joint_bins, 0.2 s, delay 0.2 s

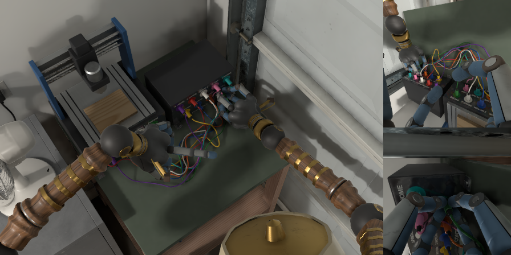R joints 33 46 -81 68 1 -6 -89, 966 -48 862, 84 48 -24, -50 53 -69, 10, tips 0 -14 176, 16 0 177, 0 15 177, -15 1 177. L joints 62 70 -81 123 77 -77 41, 643 157 1059, 28 -43 -86, -90 20 -40, 32, tips 0 26 163, 146 0 158, 0 -26 163, -146 0 158. Torso joints 354. Base. Camera 3 113 2301, 50 -2 -87, -9 -100 -3

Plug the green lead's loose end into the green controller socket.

132 127 126 133 128 126 128 26 128 129 128 123 128 127 128 127 129 128 128 128 128 128 128 129 128 128 128 42 128 128 128 128 128 128 128 128 128 128 128 128 128 128 128 128
